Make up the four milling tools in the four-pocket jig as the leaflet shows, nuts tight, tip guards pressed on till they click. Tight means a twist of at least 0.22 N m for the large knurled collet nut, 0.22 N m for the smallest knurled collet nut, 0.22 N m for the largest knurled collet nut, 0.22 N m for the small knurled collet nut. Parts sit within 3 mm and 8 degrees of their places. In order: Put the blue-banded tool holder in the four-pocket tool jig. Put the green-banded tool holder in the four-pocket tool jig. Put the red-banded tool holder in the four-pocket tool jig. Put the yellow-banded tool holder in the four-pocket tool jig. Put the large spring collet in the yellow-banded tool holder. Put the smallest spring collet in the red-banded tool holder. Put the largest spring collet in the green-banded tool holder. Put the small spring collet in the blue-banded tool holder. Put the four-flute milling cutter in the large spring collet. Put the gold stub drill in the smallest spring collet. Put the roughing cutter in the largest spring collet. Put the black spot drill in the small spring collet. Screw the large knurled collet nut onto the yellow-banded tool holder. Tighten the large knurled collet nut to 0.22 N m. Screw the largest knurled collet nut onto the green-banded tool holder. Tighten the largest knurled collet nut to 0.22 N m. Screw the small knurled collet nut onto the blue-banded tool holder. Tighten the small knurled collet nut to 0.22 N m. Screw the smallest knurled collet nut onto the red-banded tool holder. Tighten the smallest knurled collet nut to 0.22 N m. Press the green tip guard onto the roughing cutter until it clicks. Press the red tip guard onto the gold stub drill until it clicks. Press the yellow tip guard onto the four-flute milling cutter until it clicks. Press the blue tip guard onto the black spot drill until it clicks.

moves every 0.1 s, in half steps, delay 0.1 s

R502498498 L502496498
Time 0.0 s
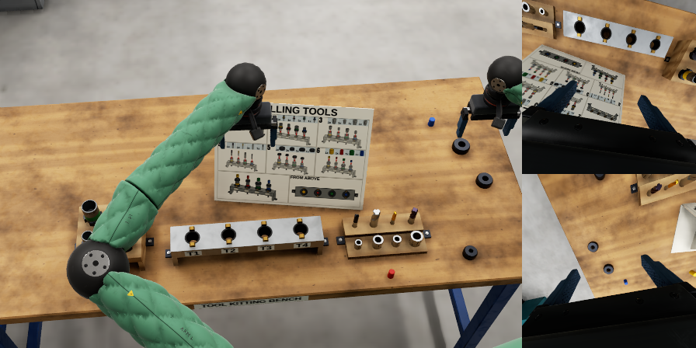C555 R640845524500600500400500495110e730807435 L490828503500600500400500495110e420791399

B501501500
B504502500
B508504500
L500500500 B512506500
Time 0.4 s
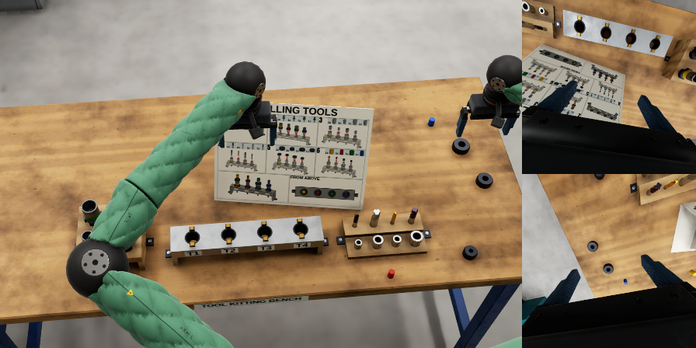C555 R640844525500600500400500495110e729807436 L489828504500600500400500495110e420791399

B515509500
B518511500
B522512500
B524513500
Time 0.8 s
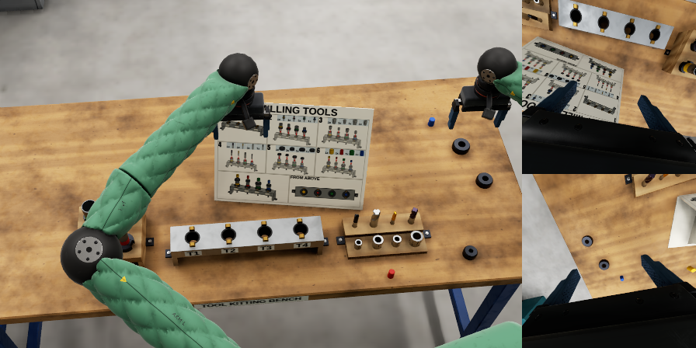C555 R635845533500600500400500495110e725807442 L485828512500600500400500495110e416791406

B526514500
B527515501
B529516501
B529516500
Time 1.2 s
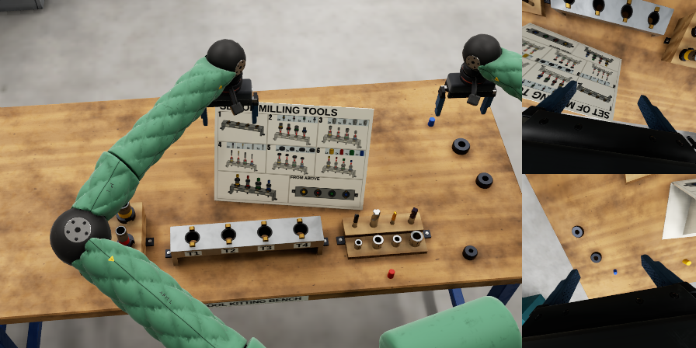C555 R628845544500600500400500495110e718807453 L477828523500600500400500495110e409791416

B529516500
B528515500
B527515500
B525514501
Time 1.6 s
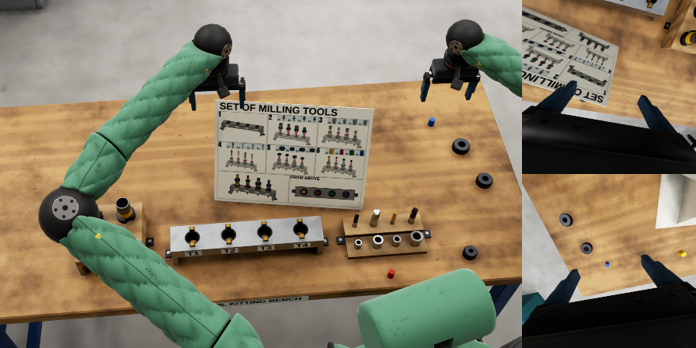C555 R620845556500600500400500495110e711807466 L470828535500600500400500495110e401791429

B522512501
B519511500
B516509500
B513507500
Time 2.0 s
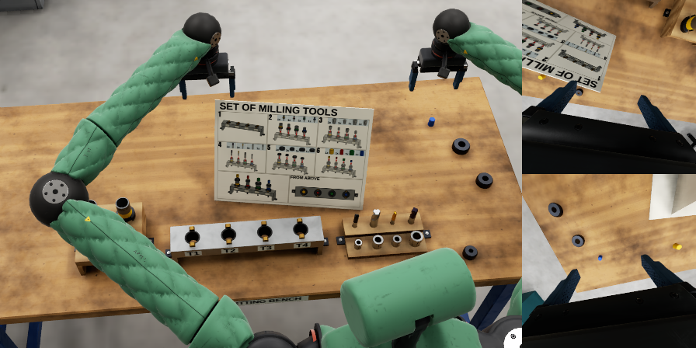C555 R614845565500600500400500495110e705807475 L464828544500600500400500495110e395791438

B509505500
B506503500
hold
hold
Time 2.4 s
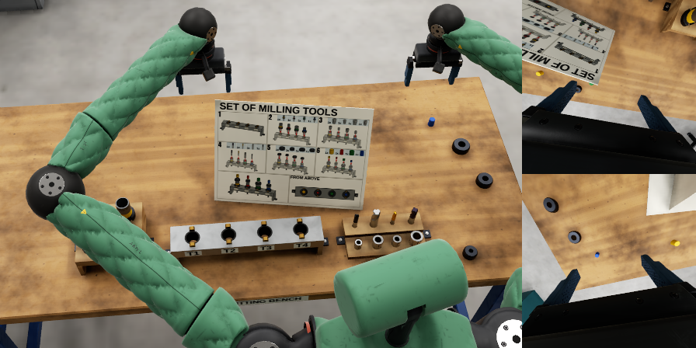C555 R612845569500600500400500495110e702807480 L462828548500600500400500495110e392791442

hold
hold
hold
L482506479500488500470
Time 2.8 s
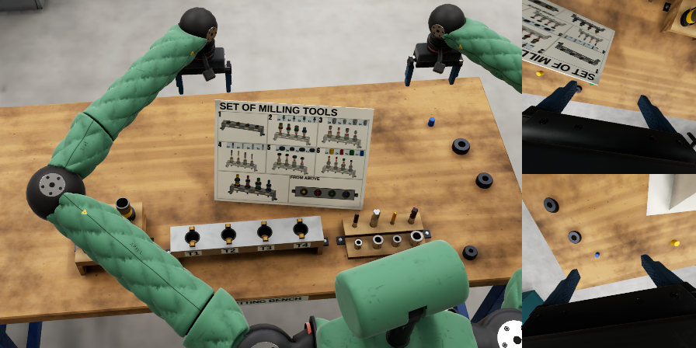C555 R612844569500600500400500495110e702807480 L462828547500600500400500495110e392791442

L463514456500472500460
L445520435500448500460
L435524425500426500460e455524435
L430528421500418500464e454526427
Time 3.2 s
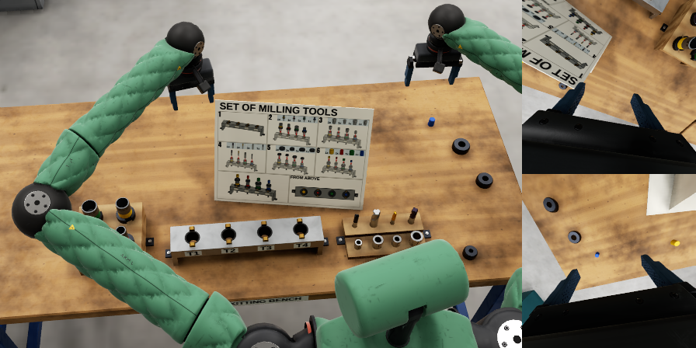C555 R612845569500600500400500495110e702807480 L452832537500600500406500466072e386794433

L430530419500416500500e456532425
L430530421500416500500e459536424
L430530421498414500500e463538423
L430528421498416500500e467538423
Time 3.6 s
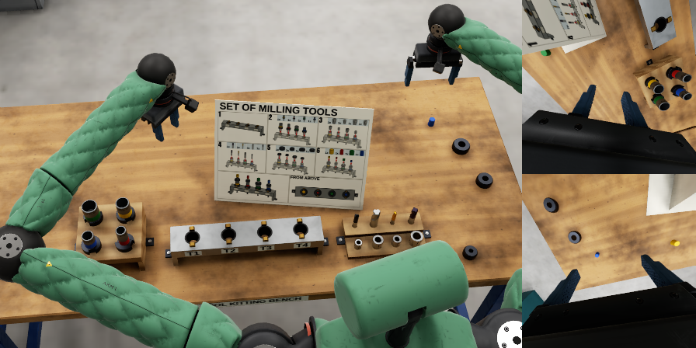C555 R612845569500600500400500495110e702807480 L436840520500600501447500415046e375801413

L432528421500418500500
L430528419500416500500
L430528421498416500500
L430530419498414500500
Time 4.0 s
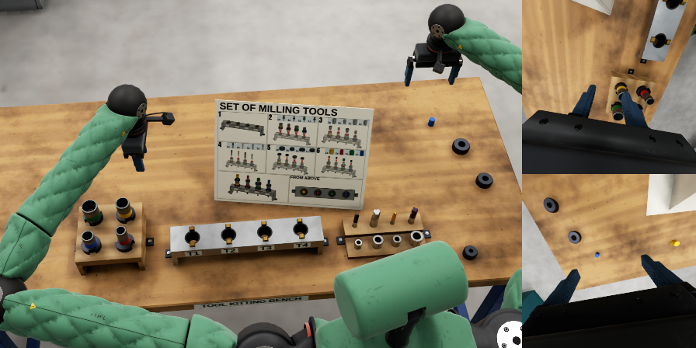C555 R612844569500600500400500495110e702807480 L421847503500600500507500400046e367812392

L430530419500414500500
L430528421500418500500
L432528421498418500500
L433530423498416502500
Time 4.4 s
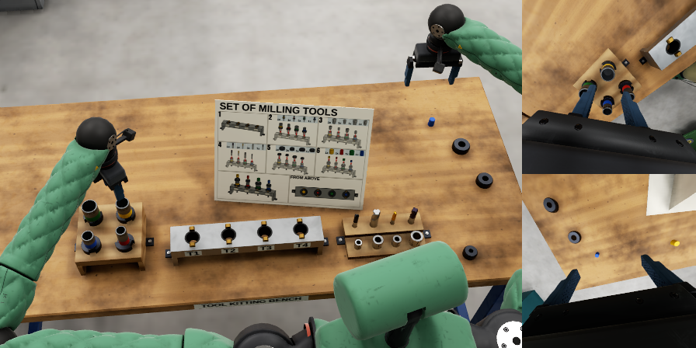C555 R612844569500600500400500495110e702807480 L404854485501600500567500425046e364825370

L433536423500416502500e506552422
L443540435500424500500e508550433
L451548444500430500500
L471542467500458502500
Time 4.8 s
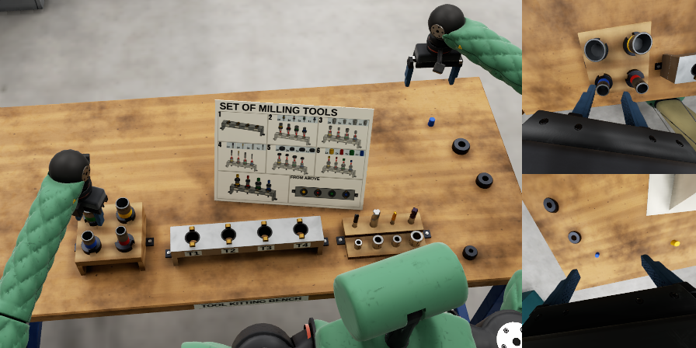C555 R612844569500600500400500495110e702808480 L390863470501600500598500478046e365837351

L488536482498482500500
L501516496498494500500
hold
L502496498
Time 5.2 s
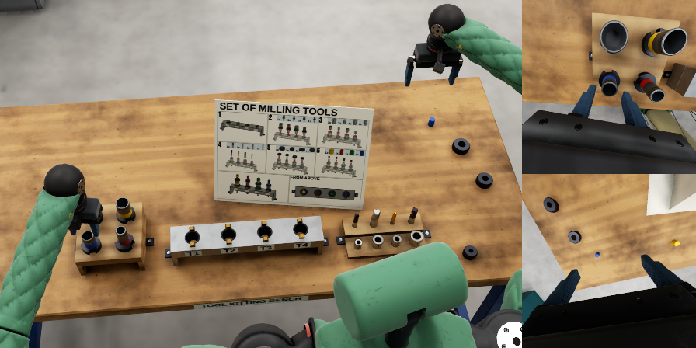C555 R612845569500600500400500495110e702807480 L388870467500600499600500493046e366840345

hold
hold
hold
L504494499
L504492499
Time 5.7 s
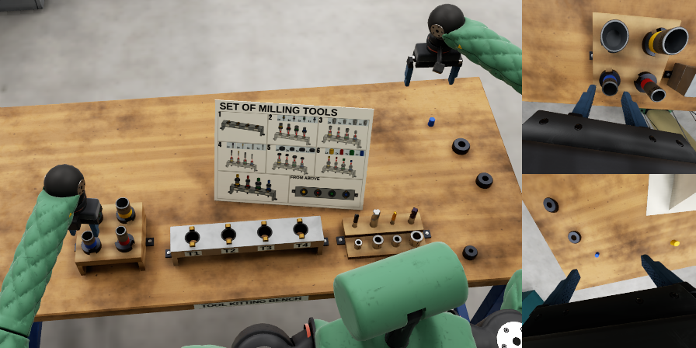C555 R612844569500600500400500495110e702807480 L387870466500600500600500492046e366840344

L504492497
hold
hold
L502514498
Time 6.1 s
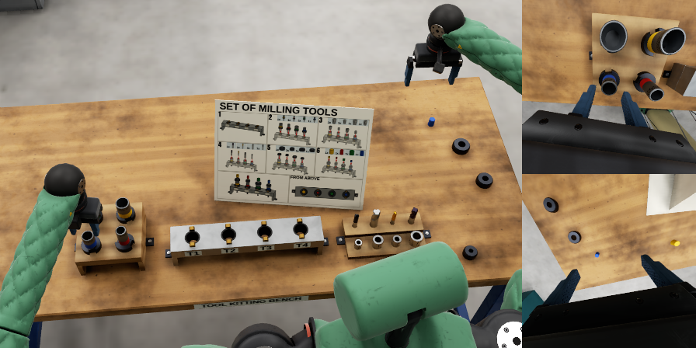C555 R612845569500600500400500495110e702807480 L388869466500600500600500492046e366840345

L502532498
L502538498502500500500
L502536498e500506500
L502528498
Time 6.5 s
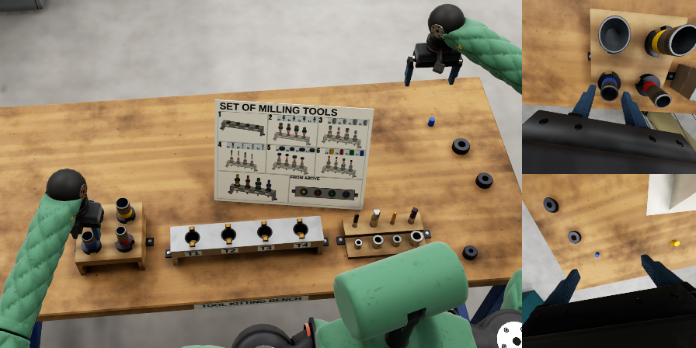C555 R612845569500600500400500495110e702807480 L388876466500600500600500492046e367841343

L502518500
L502508498
L504500497
hold
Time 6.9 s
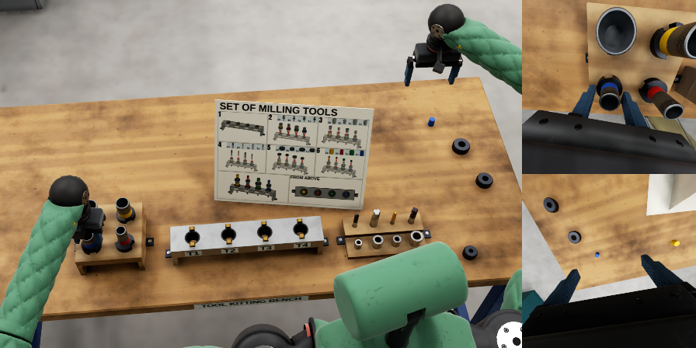C555 R612845569500600500400500495110e702807480 L388881466500600500600500492046e367842342

L502496500500500500460
L502496500500500500460
L502496498500500500460
L502496498500500500490
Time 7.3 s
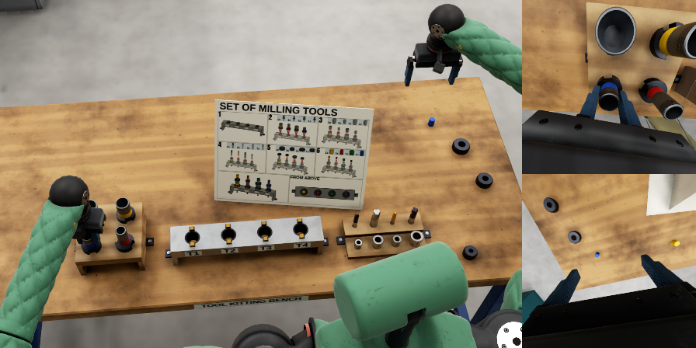C555 R612845569500600500400500495110e702807480 L388881467500600500600500492030e367842343

L502492498500500500490
L502468498500500500490
L502438498
L502408498500502502500
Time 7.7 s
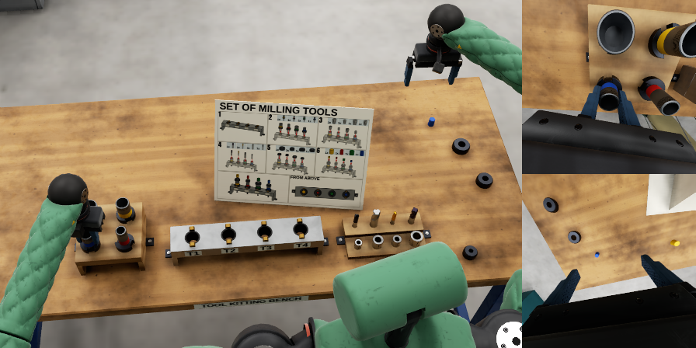C555 R612845569500600500400500495110e702807480 L388877466501600500600499492030e367841343

L506386499500504502500e492486536
L514380501500504500500
L527390501
L556406504500502500500
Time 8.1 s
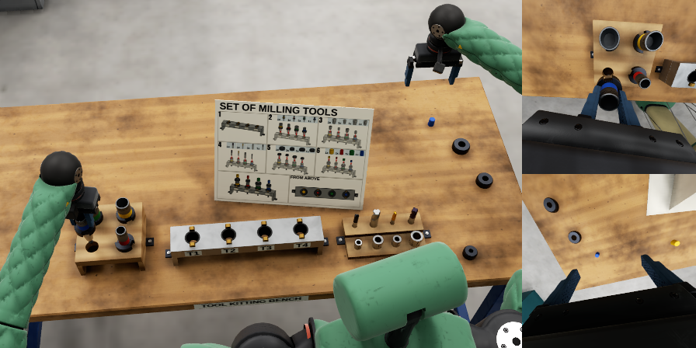C555 R612845569500600500400500495110e702807480 L389855467500600500600500490030e366839348

L582428505502504500500
L601454506
L611476508500504500500
L615490507
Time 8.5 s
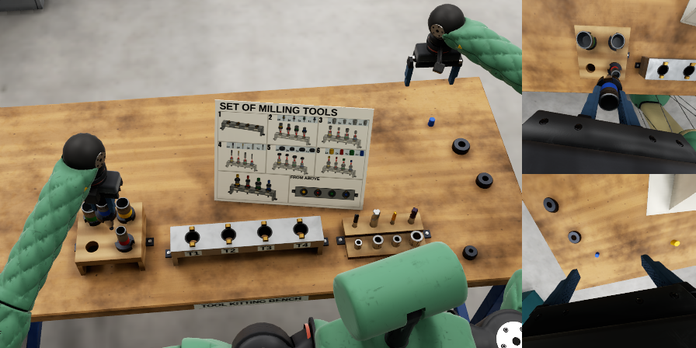C555 R612845569500600500400500495110e702807480 L407843468500600501599500488030e364833356

L611498508500504500500
L613502507
L613504505500502500500
L613502505500504500500e506452578
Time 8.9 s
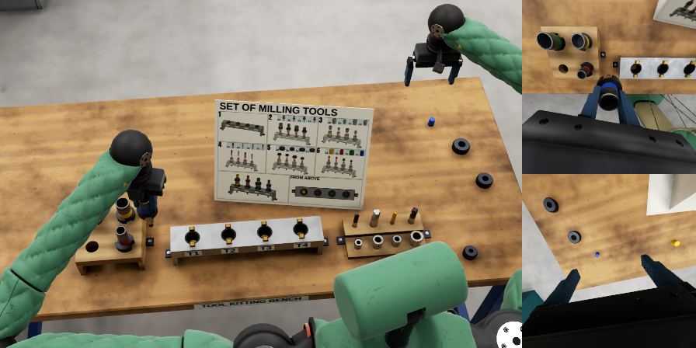C555 R612845569500600500400500495110e702807480 L432844470500600500599500486030e364825368

L615502507e510444588
L613500507500502500500e513442589
L613504507500504500500e520442598
L611502508e525444601
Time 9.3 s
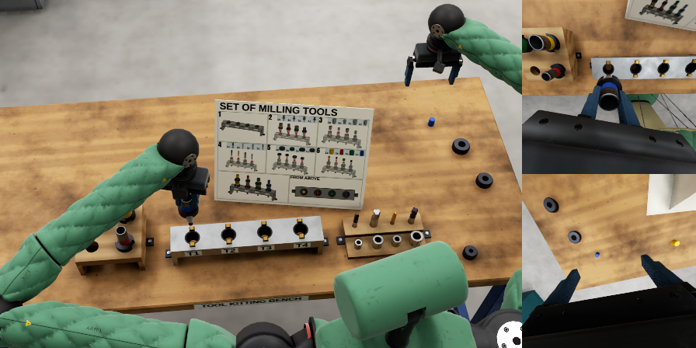C555 R612845569500600500400500495110e702807480 L456846472500600500599500483030e366814385

L611502506500502500500e532440604
L611504506500504500500e541442610
L613504507e547442613
L615504507500504498500e556446616
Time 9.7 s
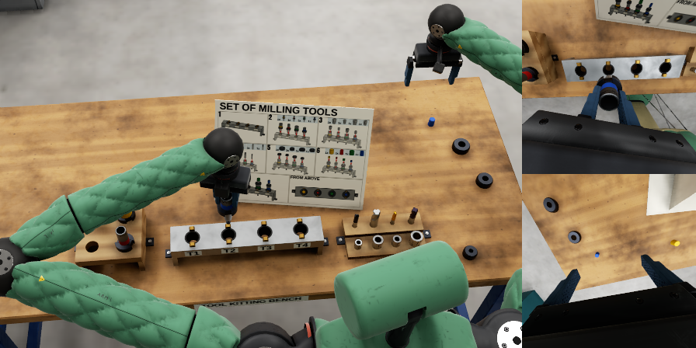C555 R612845569500600500400500495110e702807480 L480848474500600500598500481030e372802406

L615502507e564448616
L613502505500502500500e570452615
L613504505500504500500e578456614
L609512506e581464607
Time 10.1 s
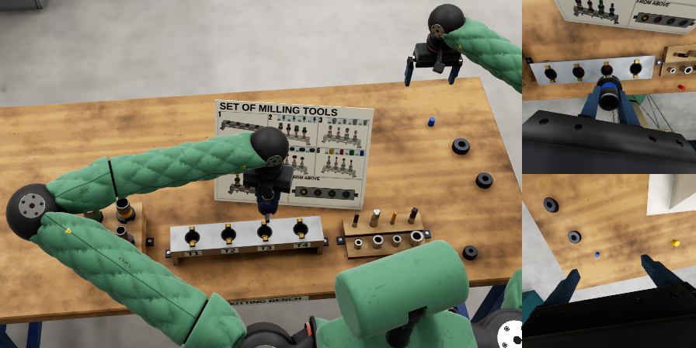C555 R612845569500600500400500495110e702807480 L505850476500600500598500479030e385790430

L599526506502502500500e582480601
L570550503502502500500e560506580
L537570501500502498500e535528555
L514580499500504498500e522542541
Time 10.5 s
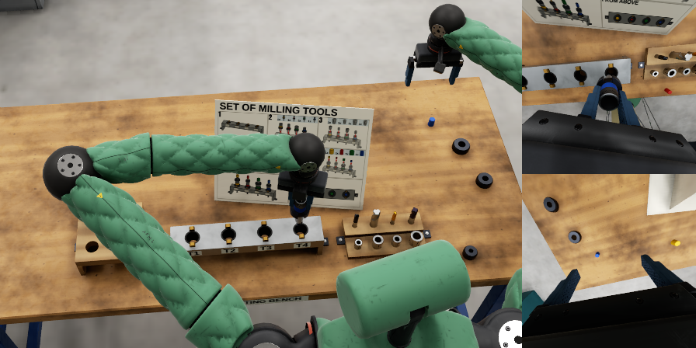C555 R613845569500600500400500495110e702807480 L523859478500600500597500477030e400785450

L502578498e512544530
L499560496e506536521
L499538496e507526515
L499516496
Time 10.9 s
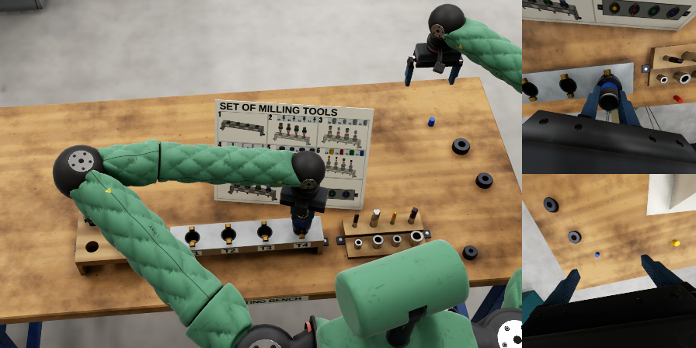C555 R613845569500600500400500495110e702807480 L524875478500600500597500475030e403792456

hold
hold
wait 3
L498496498
hold
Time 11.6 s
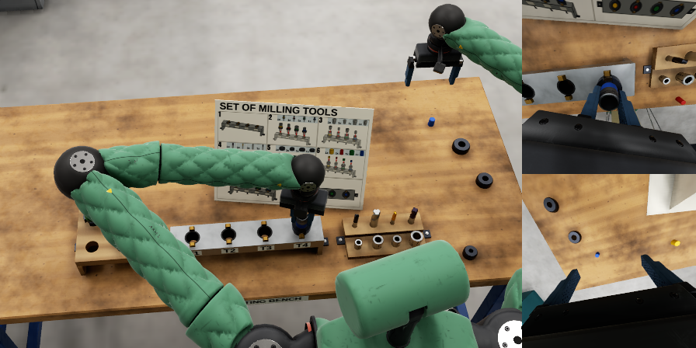C555 R613845569500600500400500495110e702807480 L524876478500600500597500475030e403794457

hold
L500494498
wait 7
L500498498
L500502500
L500506500
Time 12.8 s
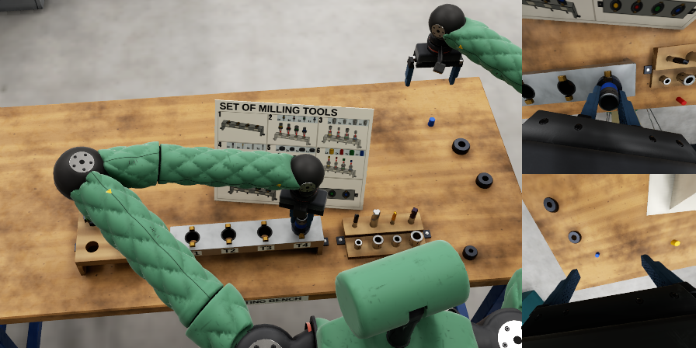C555 R613845569500600500400500495110e702807480 L524877478500600500597500475030e403794456

L500504498
L500504498
L502504498
L501504496
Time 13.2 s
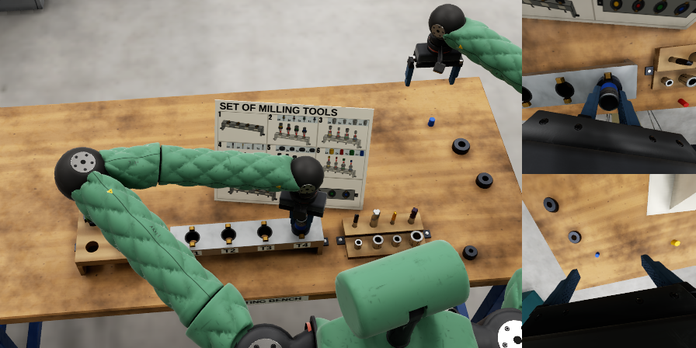C555 R613845569500600500400500495110e702807480 L524879479500600500597500475030e403796457

L499504496
L500494498
hold
hold
hold
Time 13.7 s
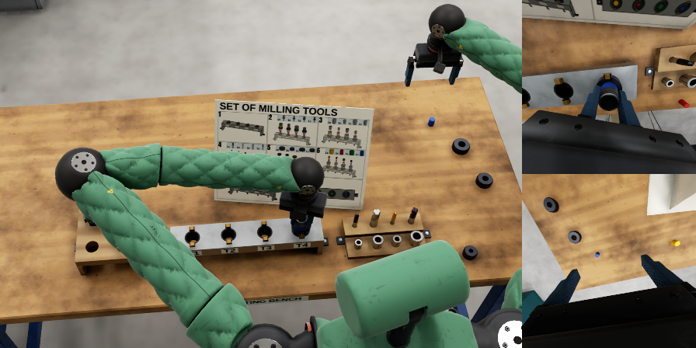C555 R613845569500600500400500495110e702807480 L524880479500600500597500475030e403796457

hold
hold
L500494498500500500515
L500498498
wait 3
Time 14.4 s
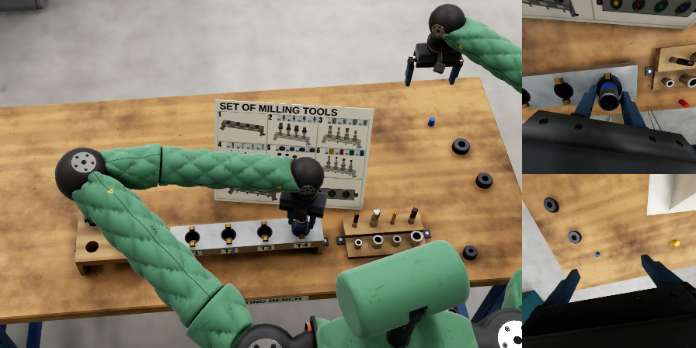C555 R613845569500600500400500495110e702807480 L524880478500600500597500475045e403796457

L500482498
L500458498500500500505
L491438498
L481430497500500500507e485474472
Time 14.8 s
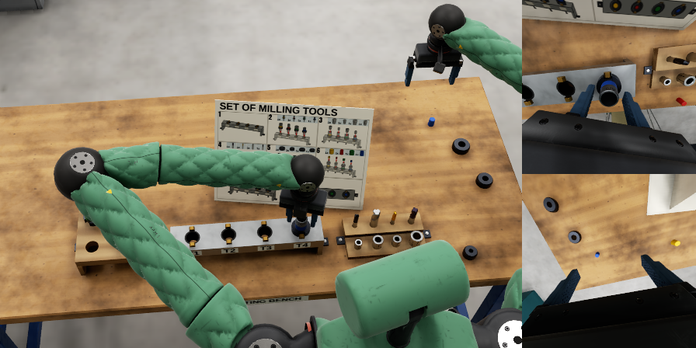C555 R613845569500600500400500495110e702807480 L524876479500600500597500475050e403795456

L457438500
L423456504
L401476506
L395490505e433536413
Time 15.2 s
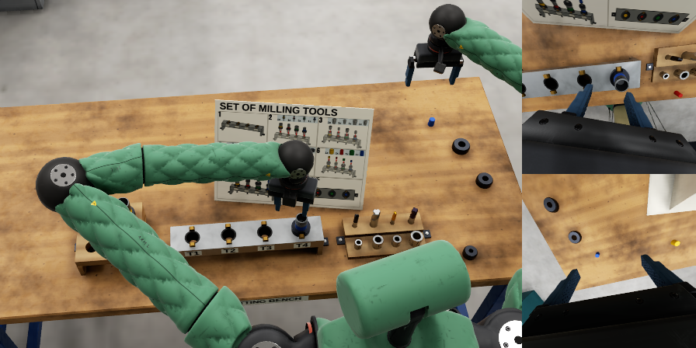C555 R613845569500600500400500495110e702807480 L514863479500600500597500475057e394792444

L397496505e441532413
L399496505
L397496505500500502500
L397496505
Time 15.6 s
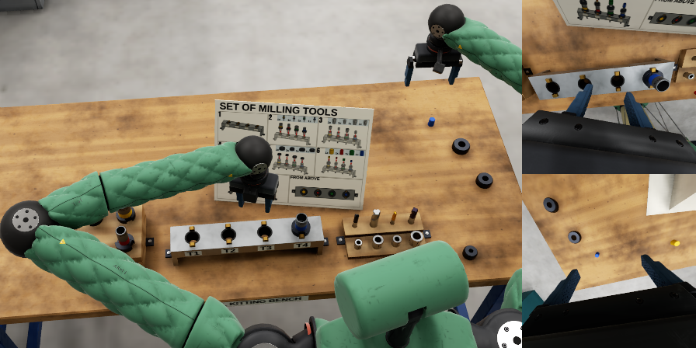C555 R612845569500600500400500495110e702807480 L491862481501600500597499475057e379800423

L399496506e465536423
L399496506e472534428
L398494507e474534427
L399496506e482532438
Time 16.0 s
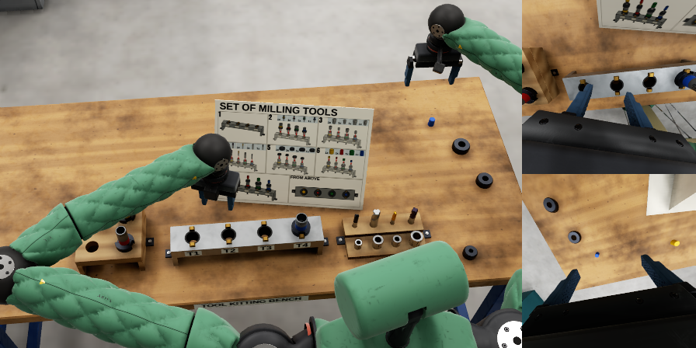C555 R612845569500600500400500495110e702807480 L468862482501600500597499475057e370809402

L399496506e485532442
L401494506e488530447
L398494507e491528451
L399494505e494524456
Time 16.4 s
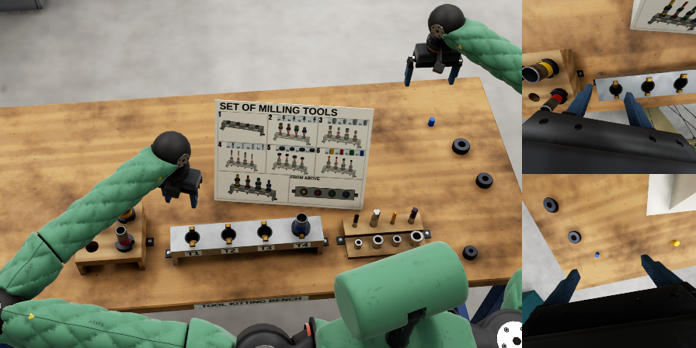C555 R612845569500600500400500495110e702807480 L445862484501600500597499475057e365818386

L399496505
L399496506
L399496506
L398494507
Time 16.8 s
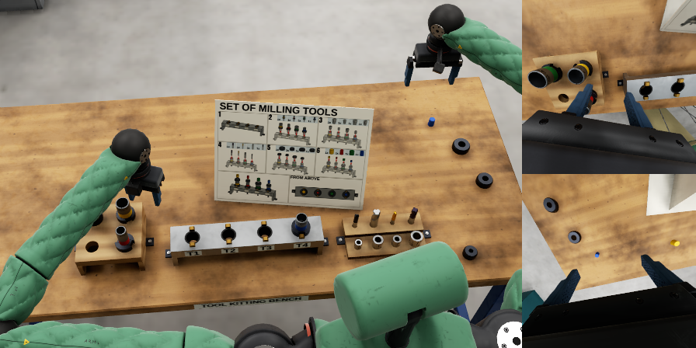C555 R612845569500600500400500495110e702807480 L422861485501600500597499475057e364824374

L401494506
L399498505
L405508505
L420520505
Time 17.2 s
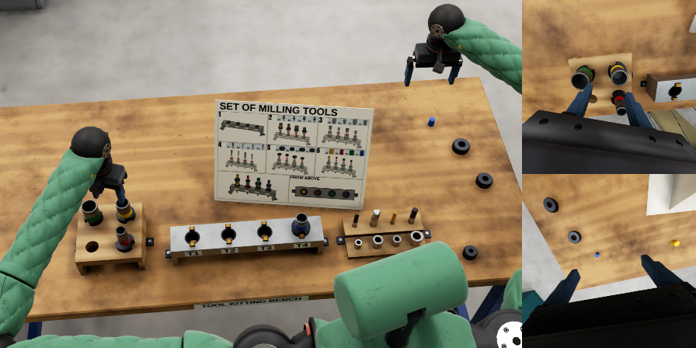C555 R612845569500600500400500495110e702807480 L399861487501600500597499475057e364827367

L448528504
L476528500
L494518499
L500506498
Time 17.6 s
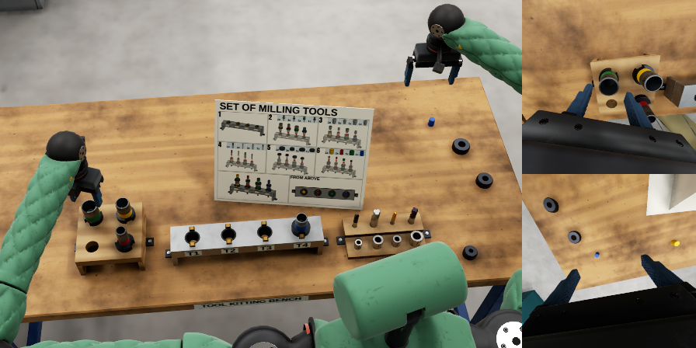C555 R612845569500600500400500495110e702807480 L386868488501600500597499475057e364829364

hold
hold
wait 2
L504494499
L506494499
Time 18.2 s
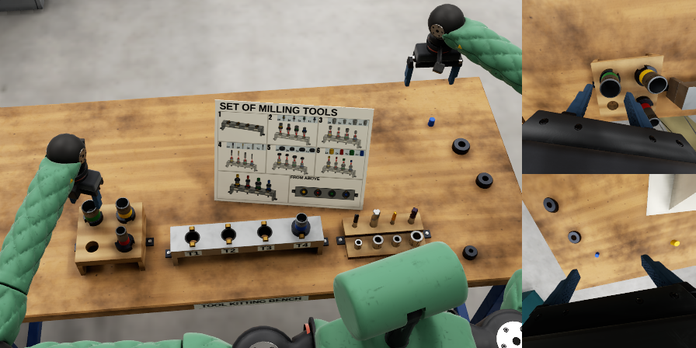C555 R612845569500600500400500495110e702807480 L386869488500600500597500475057e364829364

L506494497
hold
hold
L502500498
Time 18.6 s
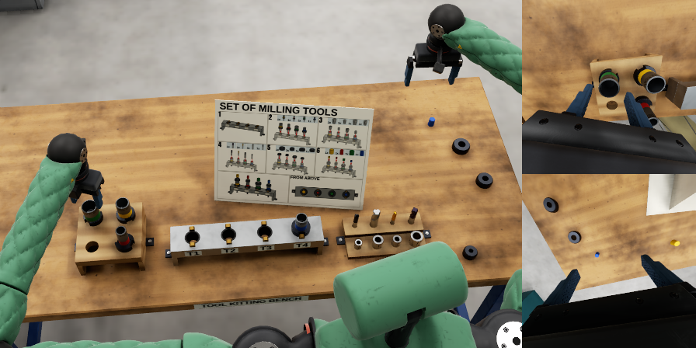C555 R612845569500600500400500495110e702807480 L386869488500600500597500475057e364829364

L502514498
L502528500
L502536500
L502536498
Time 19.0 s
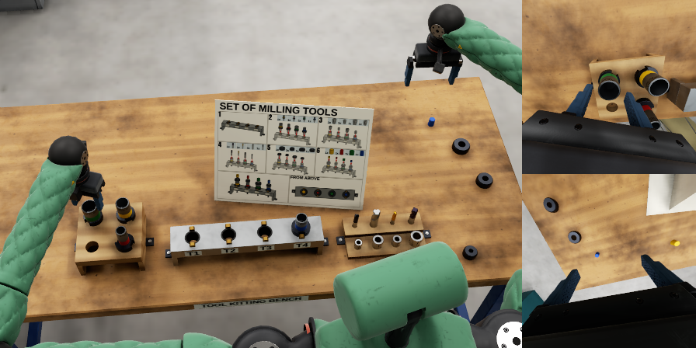C555 R612845569500600500400500495110e702807480 L386872488500600500597500475057e364829363

L504528497
L504520497
L502508498
hold
